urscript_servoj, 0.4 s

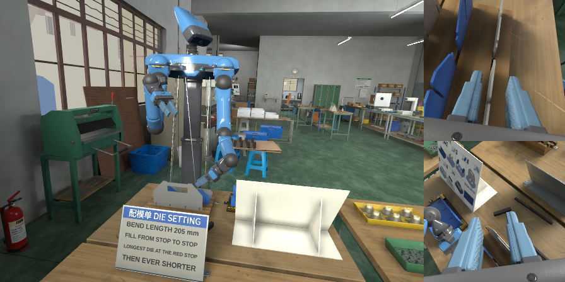R joints -5 35 117 31 -107 162, 621 -58 1356, 55 55 -64, 71 -71 0, 32. L joints 3 21 63 48 -97 76, 524 78 967, -15 -74 -65, -98 19 1, 32. Torso joints 845. Base. Camera 1745 104 1484, -97 3 -22, 2 100 4
servoj([-0.0860, 0.6172, 2.0433, 0.5472, -1.8645, 2.8259]) # right
rq_move(169) # right
servoj([0.0583, 0.3698, 1.0945, 0.8301, -1.6915, 1.3279]) # left
rq_move(169) # left
set_torso([0.845])
set_base([0.000, 0.000, 0.0000])

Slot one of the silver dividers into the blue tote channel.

servoj([-0.0859, 0.6176, 2.0415, 0.5479, -1.8637, 2.8254]) # right
servoj([0.0577, 0.3730, 1.0812, 0.8252, -1.6775, 1.3197]) # left
set_base([0.000, 0.000, -0.0003])
